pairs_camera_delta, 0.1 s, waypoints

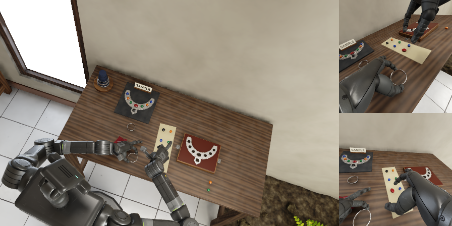R -82 209 1602, -41 12 90, 73 -55 40, 95, tips 20 9 124, 21 84 125, 4 153 102, -10 37 59, -21 38 54. L -217 246 1668, 17 68 71, -64 62 -44, 80, tips 20 -25 125, 22 -87 126, 4 -153 102, -10 -38 59, -21 -37 55. Base. Camera 2462, 14 -45 -88

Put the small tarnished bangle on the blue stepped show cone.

R: position x=+0 y=+0 z=+0 rotation rx=+0.3 ry=-0.1 rz=-0.6 grip=-1 thumb thumb_x=+1 thumb_y=+0 thumb_z=+0 index index_x=+0 index_y=+0 index_z=+0 middle middle_x=+0 middle_y=+0 middle_z=+1 ring ring_x=+0 ring_y=+0 ring_z=+0 little little_x=+0 little_y=+0 little_z=+0 | L: position x=-24 y=-85 z=-7 rotation rx=+1.2 ry=-4.0 rz=-7.6 grip=-14 thumb thumb_x=+2 thumb_y=-24 thumb_z=-7 index index_x=-1 index_y=+22 index_z=-2 middle middle_x=+0 middle_y=+0 middle_z=+0 ring ring_x=+0 ring_y=+1 ring_z=+1 little little_x=+1 little_y=+1 little_z=+1 | base forward=+0 left=+0 turn_left=+0.0
